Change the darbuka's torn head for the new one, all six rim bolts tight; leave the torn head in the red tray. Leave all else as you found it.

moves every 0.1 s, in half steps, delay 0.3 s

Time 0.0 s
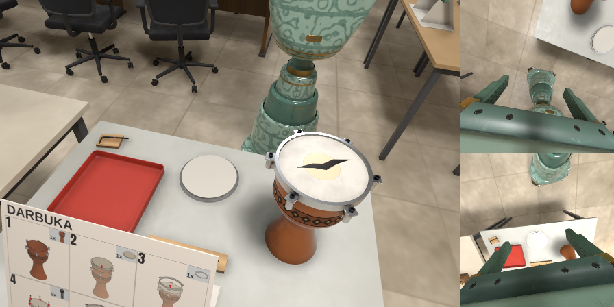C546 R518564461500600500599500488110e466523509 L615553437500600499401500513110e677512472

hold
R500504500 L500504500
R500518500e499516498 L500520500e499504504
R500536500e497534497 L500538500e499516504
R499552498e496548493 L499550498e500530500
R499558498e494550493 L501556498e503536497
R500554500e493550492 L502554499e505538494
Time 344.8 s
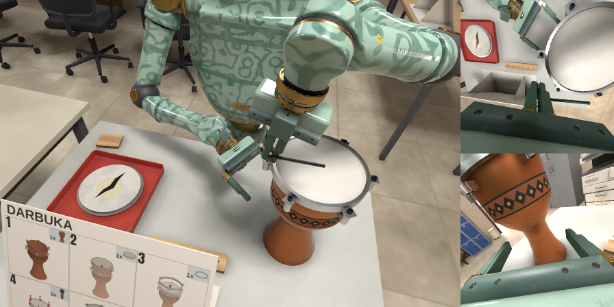C546 R525640364570518431429531437110e428636443 L521590337484599505595517475004e591555366

R418442512544492480500 L484496524519444507500
R447460505530496489500 L490498516514464504500
R466470504523496493500 L493498511509476503500
R468472503519496494500 L493498511509478502500
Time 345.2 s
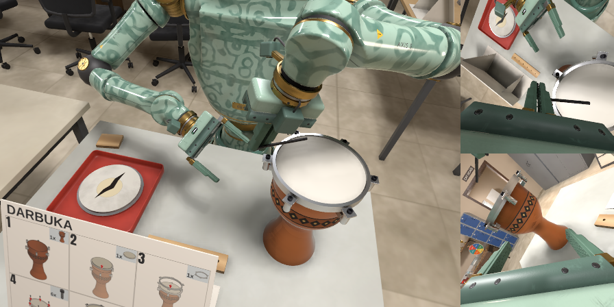C546 R506628368579527446443564448110e406616438 L516590342474596509595523522004e594554367

R466472504519496492500 L493498511509478502500
R466474504519496494500e476406489 L493498511509478503500
R464470498522500496500e482428501 L493498511509476503500
R466464498524500495500e484468517 L491498513511474503500
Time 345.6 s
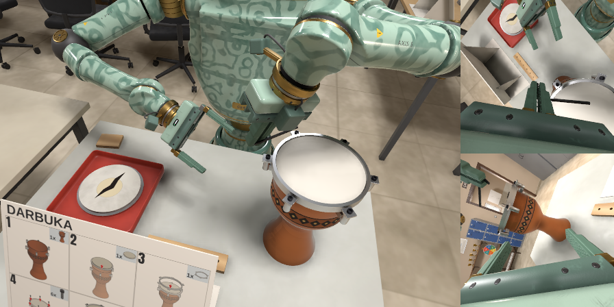C546 R499622369582531453448574458110e395597436 L515590344470595511588523542004e595553368

R465458500525498493500 L490498516513472502500
R465458502527496492500 L490498516513470502500
R465456500529496491500 L489498514513468502500
R457436496539496492500 L487498519520458504500
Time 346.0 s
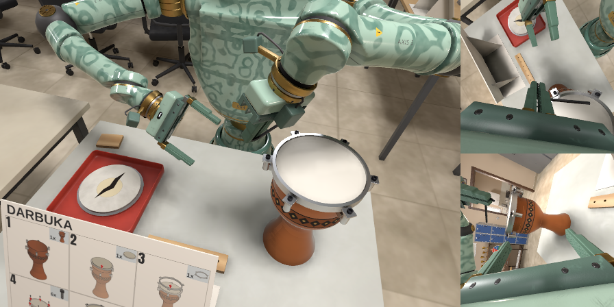C546 R490615369584535460452583472110e390583438 L512590347466593513577520561004e597552368

R445408491553496490500 L482498524531442505500
R442392486550496491500 L478496530537434504500
R447398484532498495500 L476496532540432502500
R461420487516498499500 L474496533543432504500e512482507
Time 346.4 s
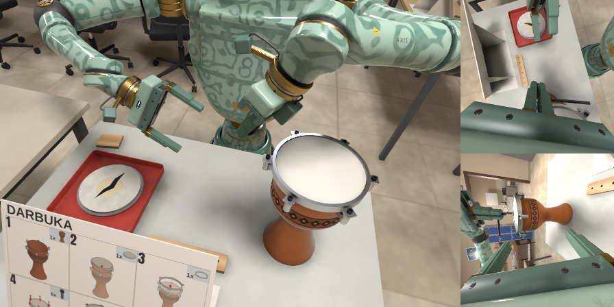C546 R483605369587539470457590491110e389581441 L510589350460591514558513580004e598551369

R472444490e502488493 L476496532545432503500
R486470494e503500495 L478494532547434503500
R495488497 L476496532549436502500
L476496532551438502500
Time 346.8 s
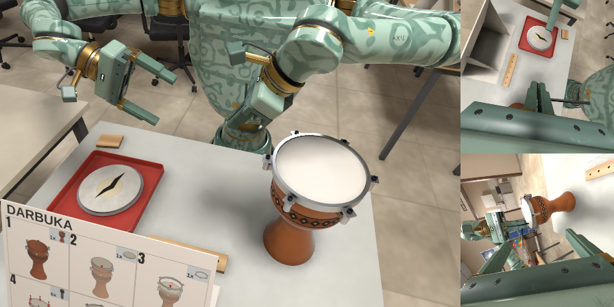C546 R472586366588542480459591510110e388572439 L505589357450585518513487598004e600549370

L478496532552440499500
L478494530554442498500e504502501
L476496530556442500500e506506500
L476498532558444499500e508514498
